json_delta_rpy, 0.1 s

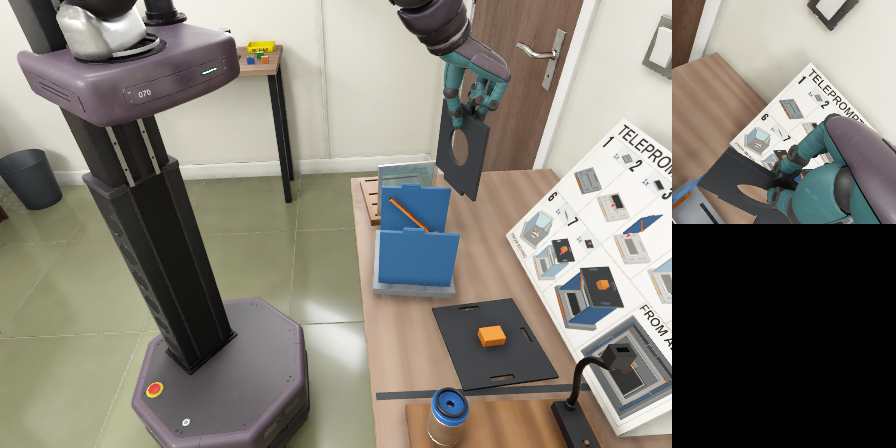R 540 271 312, -1 0 -100, 60 80 0, 0, tips 15 36 124, 22 51 126, 8 52 124, -10 41 59, -20 38 54. Base. Camera 767 -311 592, -51 59 -63, 78 63 -4

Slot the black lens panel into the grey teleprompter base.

{"arm": {"position": {"x": 1.1, "y": -0.3, "z": -8.9}, "rotation": {"roll": 0.3, "pitch": 0.2, "yaw": -0.4}}}
